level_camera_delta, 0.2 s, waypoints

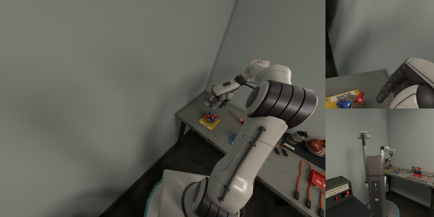R 369 537 525, 5 100 -2, -99 5 11, 23, tips 22 36 176, 22 97 178, 9 62 97, -14 58 87, -31 56 80. Base. Camera 1484, 0 73 68, 100 0 0

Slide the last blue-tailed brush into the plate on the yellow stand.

R510500488513500498501t500500500i500499500m500500508r500500503l501500502 B500500500
